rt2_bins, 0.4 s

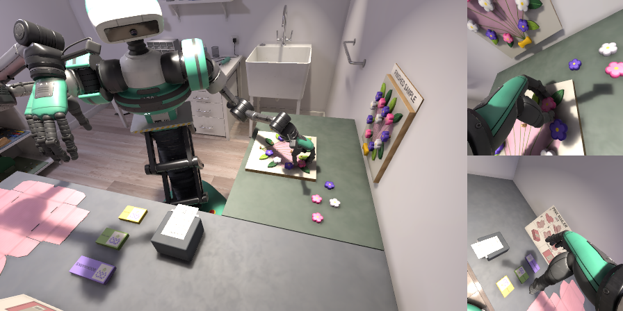R 487 -97 390, 0 0 -100, 100 0 0, 96, tips 15 -12 123, 21 106 124, 4 106 125, -13 107 122, -28 104 102. L 355 562 44, 0 -1 -100, -7 -100 1, 30, tips 15 -24 124, 24 -68 125, 6 -69 126, -10 -43 56, -22 -42 50. Base. Camera 961 198 667, -75 10 -65, 19 98 -7

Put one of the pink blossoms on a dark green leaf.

0 128 128 128 128 128 128 0 128 128 128 128 128 128 128 128 128 128 128 128 128 128 128 128 128 131 128 128 128 157 128 131 128 128 125 128 128 125 128 128 128 128 128 128 128 128 128 128
